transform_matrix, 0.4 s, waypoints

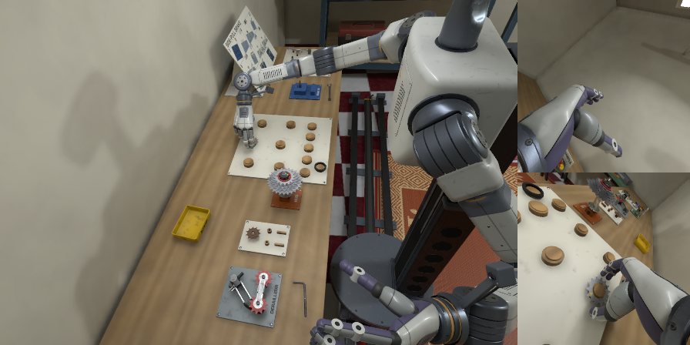R 602 -209 29, 0 1 -100, -14 99 1, 66, tips 15 6 124, 24 88 126, 7 87 125, -10 40 66, -21 39 59. L 257 538 448, 95 -30 14, -24 -91 -35, 96, tips 15 12 123, 21 -106 124, 4 -106 125, -13 -107 122, -28 -104 102. Base. Camera 287 715 890, 21 -64 -74, -97 -21 -9
right matrix: -0.990 -0.138 -0.001 0.602 -0.138 0.990 0.015 -0.209 -0.001 0.015 -1.000 0.029; gripper: 0.066; thumb: 0.015 0.006 0.124; index: 0.024 0.088 0.126; middle: 0.007 0.087 0.125; ring: -0.010 0.040 0.066; little: -0.021 0.039 0.059
left matrix: -0.226 -0.236 0.945 0.257 -0.294 -0.908 -0.297 0.538 0.929 -0.345 0.136 0.448; gripper: 0.096; thumb: 0.015 0.012 0.123; index: 0.021 -0.106 0.124; middle: 0.004 -0.106 0.125; ring: -0.013 -0.107 0.122; little: -0.028 -0.104 0.102
base: 0.000 0.000 0.000

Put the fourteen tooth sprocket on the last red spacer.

right matrix: -0.990 -0.138 0.000 0.602 -0.138 0.990 0.014 -0.209 -0.002 0.013 -1.000 0.020; gripper: 0.064; thumb: 0.015 0.009 0.124; index: 0.024 0.086 0.126; middle: 0.007 0.085 0.125
